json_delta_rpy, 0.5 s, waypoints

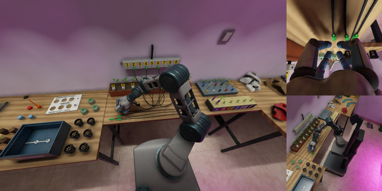R 461 287 56, 7 62 -78, -64 63 45, 29, tips 0 -24 158, 24 0 157, 0 24 157, -24 0 158. Base. Head -8 50. Camera 16 152 724, 64 -9 -77, -14 -99 0

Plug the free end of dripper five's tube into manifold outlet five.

{"arm": {"position": {"x": -2.4, "y": -0.5, "z": -27.7}, "rotation": {"roll": 0.0, "pitch": 0.0, "yaw": -0.5}, "thumb": {"thumb_x": 0.0, "thumb_y": 0.0, "thumb_z": 0.3}, "index": {"index_x": 0.5, "index_y": 0.0, "index_z": 0.4}, "middle": {"middle_x": 0.0, "middle_y": 0.1, "middle_z": 0.1}, "ring": {"ring_x": 0.1, "ring_y": 0.0, "ring_z": 0.0}}, "base": {"forward": 0.2, "left": 0.0, "turn_left": 0.0}}
